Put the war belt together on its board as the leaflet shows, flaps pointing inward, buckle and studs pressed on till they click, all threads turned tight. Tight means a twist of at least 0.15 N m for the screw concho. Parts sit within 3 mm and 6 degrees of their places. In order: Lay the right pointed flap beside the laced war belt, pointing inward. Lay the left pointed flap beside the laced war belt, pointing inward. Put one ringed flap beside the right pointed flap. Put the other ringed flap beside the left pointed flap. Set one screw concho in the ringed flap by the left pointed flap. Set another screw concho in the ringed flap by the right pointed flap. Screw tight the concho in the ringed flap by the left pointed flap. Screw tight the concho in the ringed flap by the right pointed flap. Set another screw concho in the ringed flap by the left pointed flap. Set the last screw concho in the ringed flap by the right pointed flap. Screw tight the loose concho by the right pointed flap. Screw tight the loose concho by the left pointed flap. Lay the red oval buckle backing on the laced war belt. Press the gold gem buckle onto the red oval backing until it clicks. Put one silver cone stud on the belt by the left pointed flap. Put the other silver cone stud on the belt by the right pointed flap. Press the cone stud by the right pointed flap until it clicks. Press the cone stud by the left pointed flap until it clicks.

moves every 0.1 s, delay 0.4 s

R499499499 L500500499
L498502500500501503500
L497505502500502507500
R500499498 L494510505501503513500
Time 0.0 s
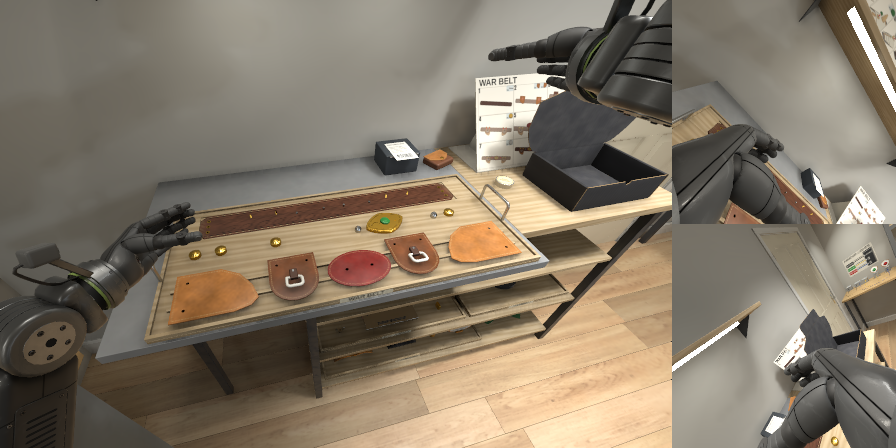C542 R556522358452523585588504548081t513490603i518589604m503590605r489590602l476588586e616531270 L442573336585497552551481416081t513510603i518411604m503411605r489410602l476412586e413625241 E494542

L493514507501505518500
L492517509501506521500
L492518509501507523500
L491519510501506523500
L491519510502506523500
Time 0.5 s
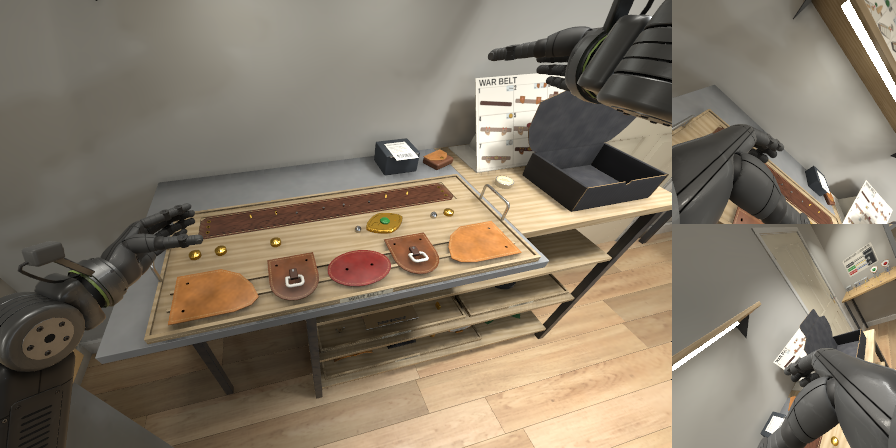C542 R556522358452523585588504548081t513490603i518589604m503590605r489590602l476588586e616531270 L441576337586507550550488414081t513510603i518411604m503411605r489410602l476412586e408623241 E494542

L492519510502506523500
L492519509501507524500
L492519509501506524500
L492519509501506524500
L492519510501506524500
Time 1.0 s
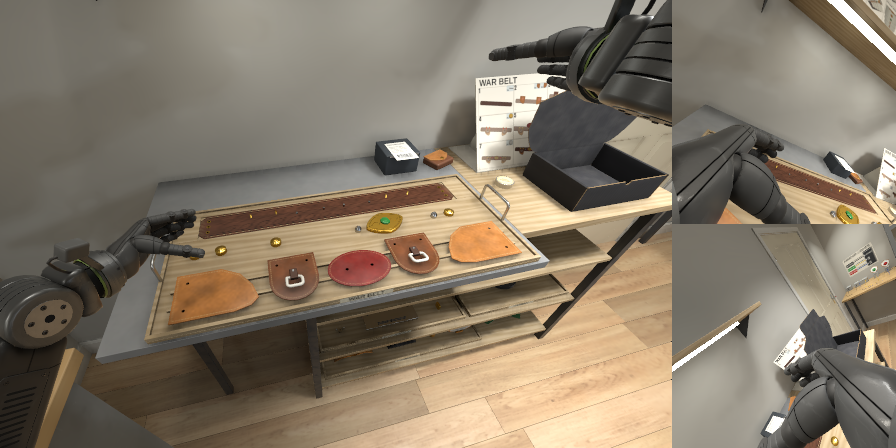C542 R556522358452523585588504548081t513490603i518589604m503590605r489590602l476588586e616531270 L438585342584534542543505410081t513510603i518411604m503411605r489410602l476412586e397616242 E494542

L493519510501507524500
L493519510501507524500
L493519509501506523500
L494519509502506523500
L494520509502506524500
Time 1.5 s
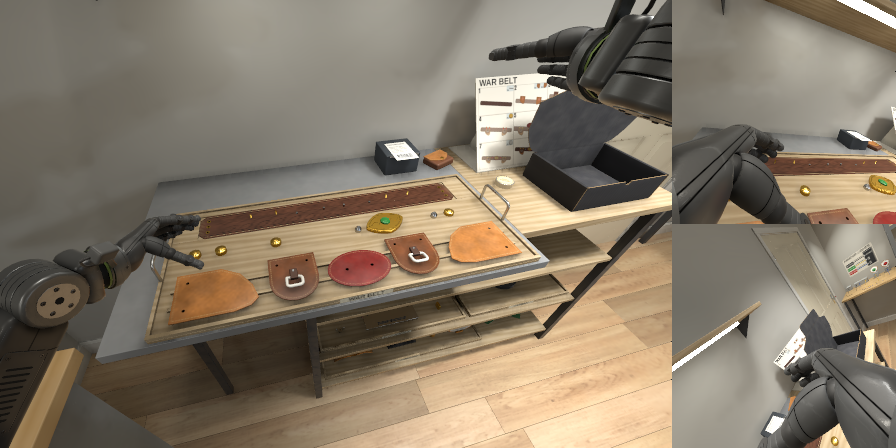C542 R556522358452523585588504548081t513490603i518589604m503590605r489590602l476588586e616531270 L435594346572560536530519407081t513510603i518411604m503411605r489410602l476412586e390609245 E494542

L495518508501506522500
L495516507501505519500
L496511505501504513500
L498506502500502508500
hold
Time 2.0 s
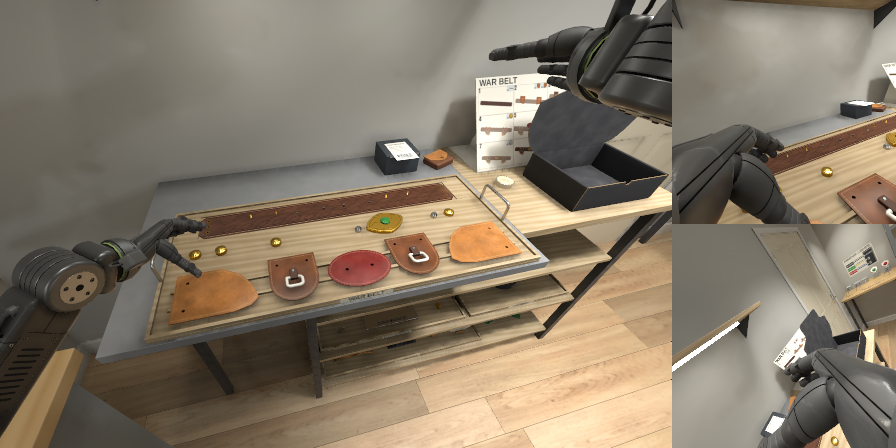C542 R556522358452523585588504548081t513490603i518589604m503590605r489590602l476588586e616531270 L432603350551580531514529405081t513510603i518411604m503411605r489410602l476412586e387604249 E494542

L500500499500500501500
L500499499
hold
hold
hold
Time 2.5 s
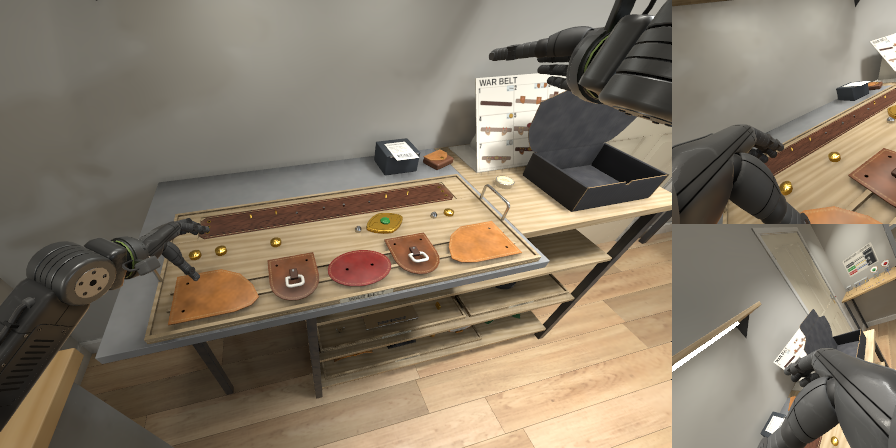C542 R556522358452523585588504548081t513490603i518589604m503590605r489590602l476588586e616531270 L430606352542586530507530405081t513510603i518411604m503411605r489410602l476412586e386603251 E494542

hold
L500499498
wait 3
R500500499 L500499499
R502502499499500499500
R507507500497500497500
R515514502495500495500e505506493
R524523503491499493500e508509487
R532533503488497491500e511514481
R538543503485495489500e512519479
R540552502483493489500e513527479
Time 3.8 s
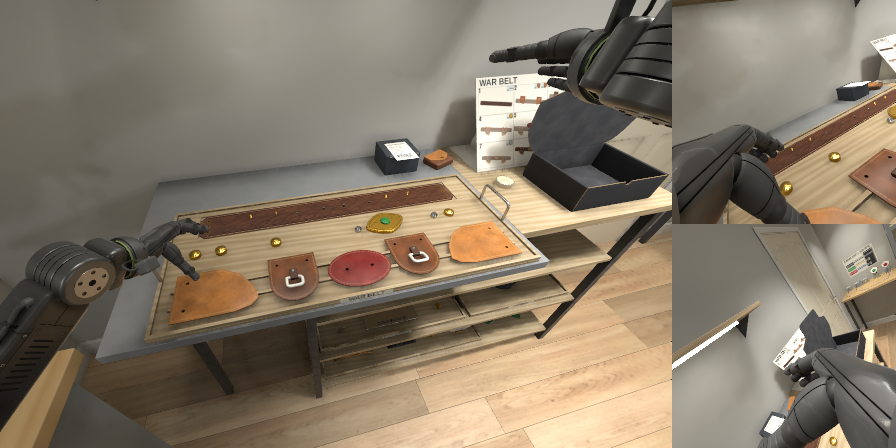C542 R557523358453526584588503548081t513490603i518589604m503590605r489590602l476588586e617532269 L430606351542585530507530405081t513510603i518411604m503411605r489410602l476412586e386603251 E494542

R539560501482490489500e512532480
R535567500481486490500e511537481
R529571499482482490500e507543485
R518573499484478491500e506545491
R505573501487474491500e501547499 Le501501501
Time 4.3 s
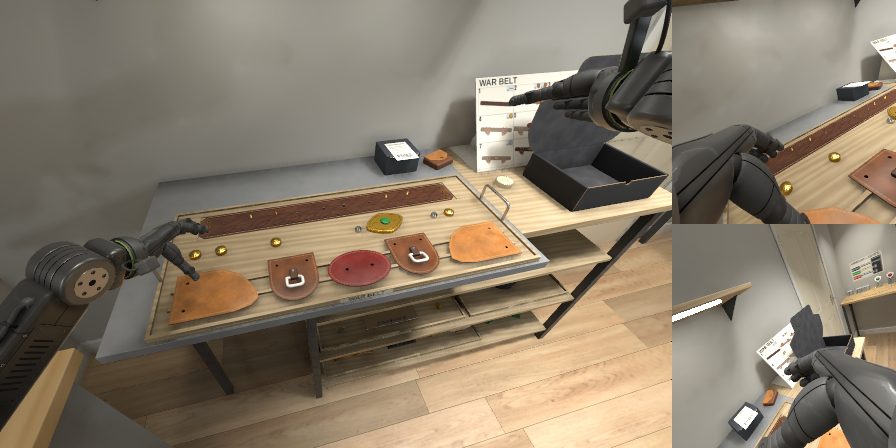C542 R571540360453547575585501553081t513490603i518589604m503590605r489590602l476588586e622541261 L430606351542585530507530405081t513510603i518411604m503411605r489410602l476412586e386603251 E494542

R490572503490471492500e497545507
R474568505493467492500
R459564506497464492500e489542522
R448557507501462491500e485538529
R441548506504462491500e483532532
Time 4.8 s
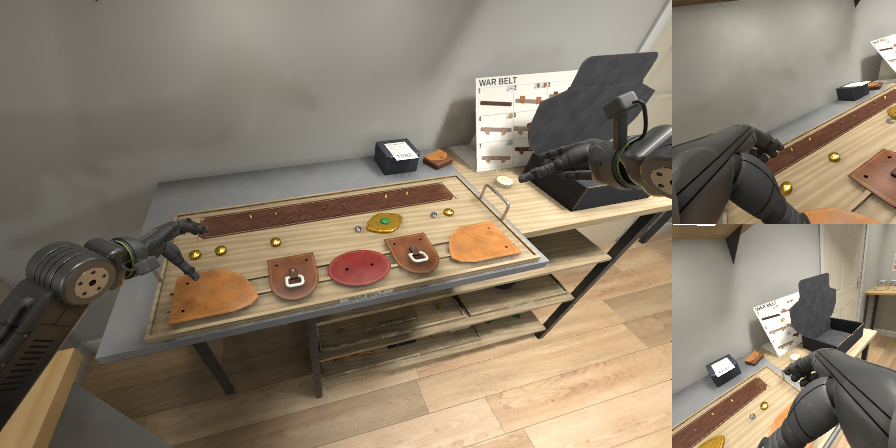C542 R579570360443568546567505574081t513490603i518589604m503590605r489590602l476588586e623560257 L430605352542585530507530405081t513510603i518411604m503411605r489410602l476412586e386603251 E494542

R438540505506464491500e482525534
R439532504508466492500e481519534
R445526503509470492500e482512532
R453519501509475493500e484507528
R462514500508480494500e487504522
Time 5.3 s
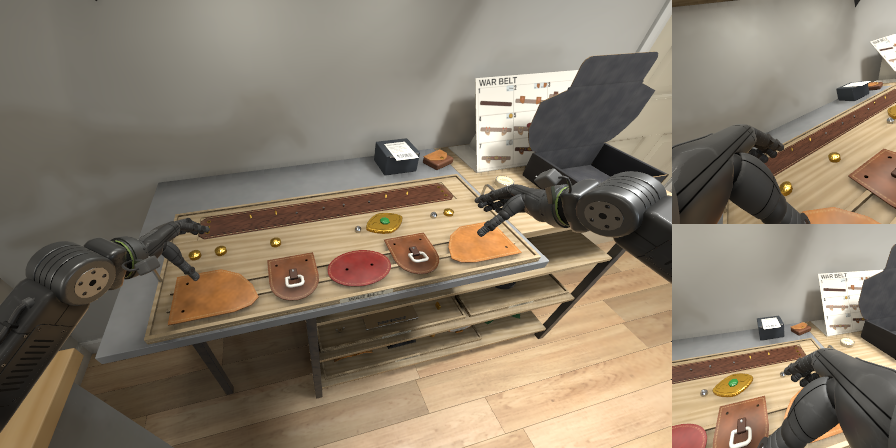C542 R561595361437576513522502597081t513490603i518589604m503590605r489590602l476588586e618575268 L430606351542585530507530405081t513510603i518411604m503411605r489410602l476412586e386603251 E494542

R473509499506485495500e490502517
R483505499
hold
hold
hold
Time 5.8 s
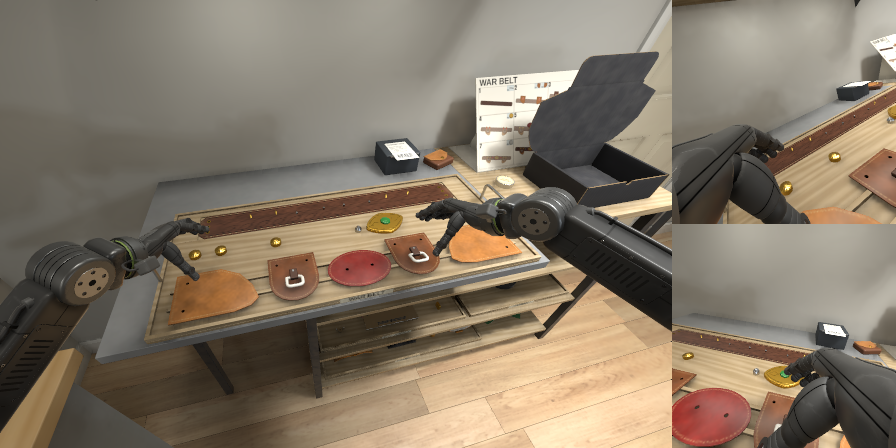C542 R540605362443582498482489598081t513490603i518589604m503590605r489590602l476588586e612578278 L430606351542585530507530405081t513510603i518411604m503411605r489410602l476412586e387603251 E494542

hold
hold
hold
R500499498
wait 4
Lm500502500
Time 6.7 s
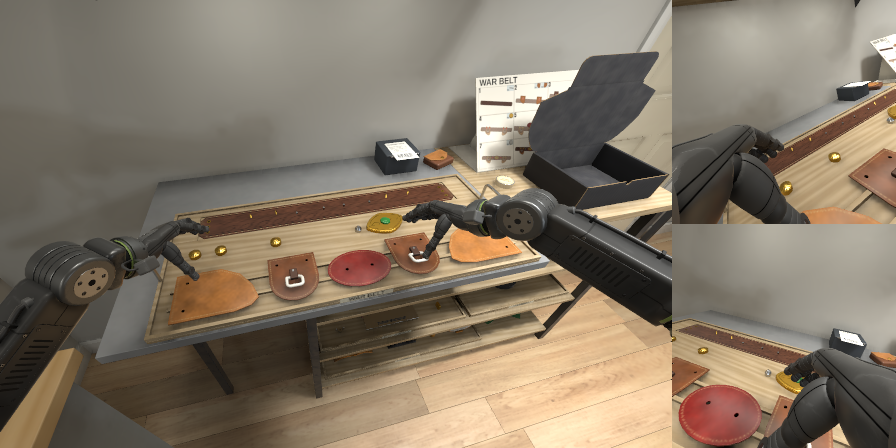C542 R538606362445583497478489597081t513490603i518589604m503590605r489590602l476588586e611578280 L430605351542585530507530405081t513510603i518411604m503411605r489410602l476412586e386603251 E494542

Li498500500m500517498r500511501l500503502
Li496500500m500540486r500539494l501520506
Li496500500m501547466r501552474l505547495
Li497500500m502534461r502541458l506551471
Lm502514472r502519461l504533461
Lm501503488r500504478l501509472
Lr501500492l500500489
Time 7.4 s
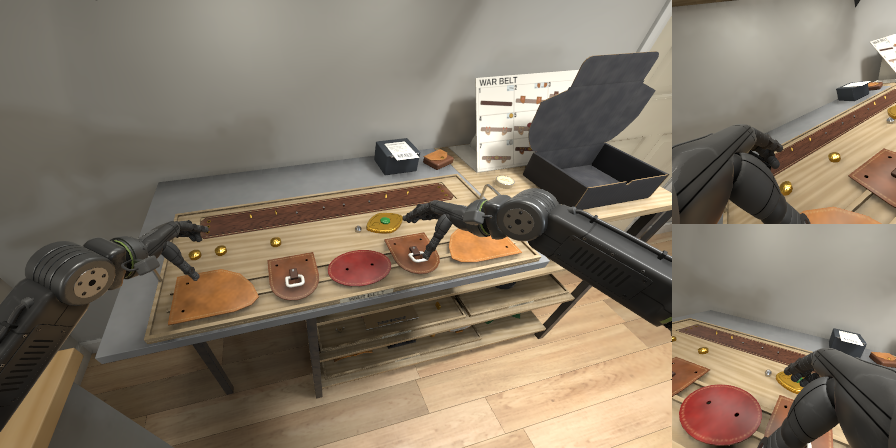C542 R538606362445583497478489597081t513490603i518589604m503590605r489590602l476588586e611578280 L430605351542585530507530405068t513510603i514411604m504450591r490448596l478435592e386603251 E494542

hold
Rm500498500 Lm500500499l501500498
Ri498500500m500483498r500489501l500497502 Lr500500499
Ri496500500m500460486r500467495l501480506 Ll501500498
Ri496500500m501452466r501448473l505453495
Ri497500500m502466461r502456459l506449471 Ll500500499
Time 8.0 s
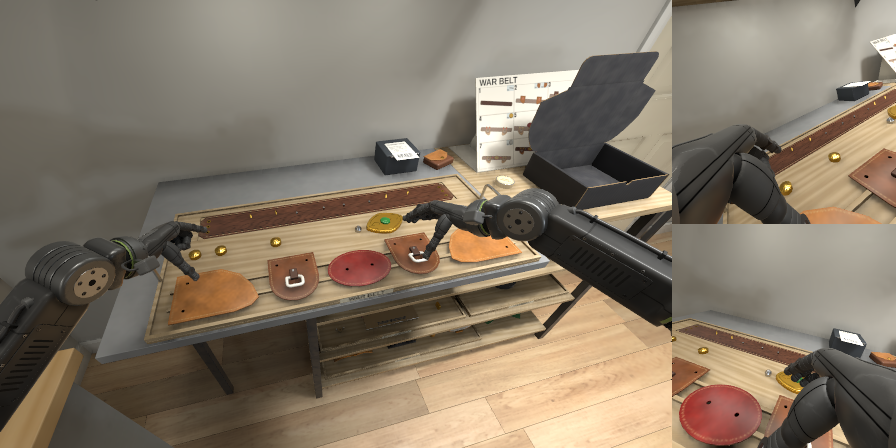C542 R538606362445583497478489597081t513490603i518589604m503589605r489590602l476588586e611578280 L430605351542585530507530405061t513511603i513411604m505463563r492466556l482468553e386603251 E494542

Rm502486472r502478460l504467461
Rr501495481l501491472
Rm500500496l500500489
Rr500500498 Ll500499499
Rr500501496l500501496 E504511
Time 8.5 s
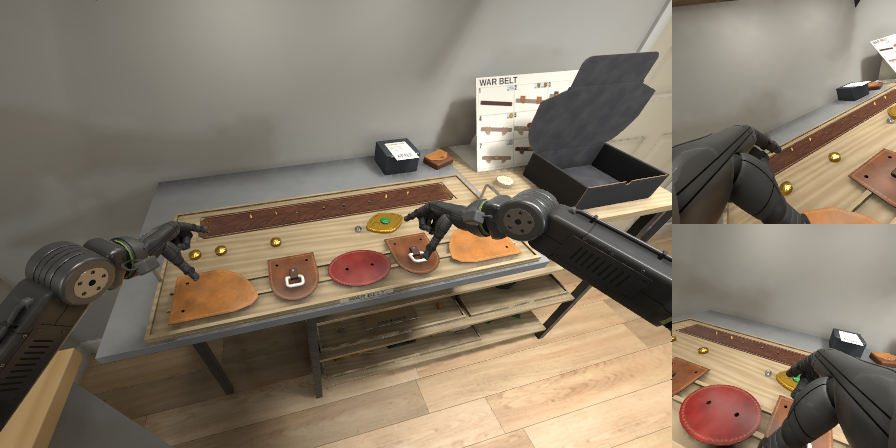C542 R538606362445583497478489597061t513490603i513589604m505537566r491533565l482532564e611578280 L430605351542585530507530405061t513511603i513411604m505463562r492466555l482468551e386603251 E494542

E512534
Rr500500499l501500498 E520557
E523564
E517549
hold
